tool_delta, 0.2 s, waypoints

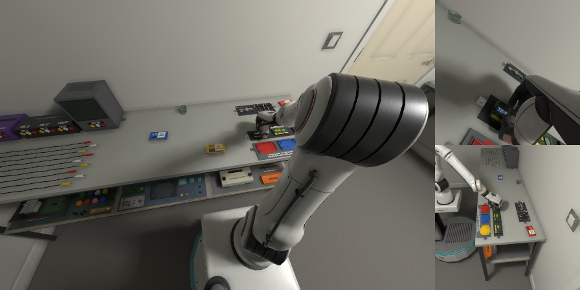R 245 625 590, -1 100 4, -16 -4 99, 0, tips 24 50 155, 26 79 156, 9 62 105, -14 57 93, -30 55 85. Base. Camera 636, 0 78 63, 100 0 0

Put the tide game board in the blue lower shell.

R500500500t501507498i501494498m500500495r500500497l501500497 B500500500
